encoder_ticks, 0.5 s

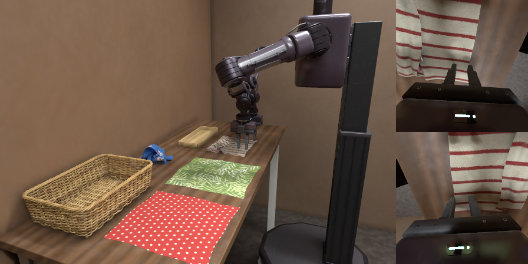R joints 77 24 -114 106 -65 -19 80, 345 -67 29, 0 0 -100, 100 0 0, 31. L joints 70 27 -104 105 -71 -24 75, 350 73 29, 1 0 -100, -100 0 -1, 27. Torso joints 778. Base. Camera 28 1334 489, 38 -88 -29, -92 -39 -3
2927,2318,755,3252,1307,1832,2963,31,2840,2361,859,3239,1242,1777,2905,27,778,0,0,2048

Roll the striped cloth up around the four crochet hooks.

2921,2316,753,3246,1312,1829,2959,26,2837,2361,857,3234,1247,1775,2899,27,778,0,0,2048
